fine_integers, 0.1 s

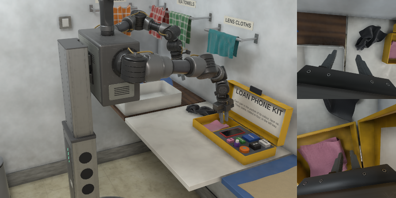R 684 -99 826, 18 0 -98, 98 2 18, 22. L 606 258 982, 25 -4 -97, -16 -99 0, 60. Base. Camera -403 -1389 1648, 39 83 -39, 90 -43 1
68354,-9874,82582,21098,21477,1933,2190,60645,25823,98153,30824,-2440,4028,5957,0,0,0

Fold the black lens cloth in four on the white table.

67365,-9950,84914,20911,21282,2311,2190,60614,25805,98180,30826,-2440,4034,5957,2,0,-1
